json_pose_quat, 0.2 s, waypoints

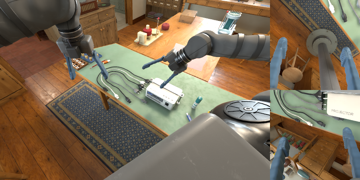R 412 -343 1004, 43 44 -79, -70 -39 -60, 124. L 489 -52 1087, 0 0 -100, -49 -87 0, 124. Camera 86 -39 1422, 55 -32 -77, -50 -86 0
{"right": {"position": [0.412, -0.343, 1.004], "rotation": [0.315, -0.829, 0.454, -0.085], "gripper": 0.124}, "left": {"position": [0.489, -0.052, 1.087], "rotation": [0.001, 0.967, -0.256, 0.000], "gripper": 0.124}}

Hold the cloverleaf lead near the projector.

{"right": {"position": [0.404, -0.348, 1.000], "rotation": [0.296, -0.839, 0.447, -0.091]}}
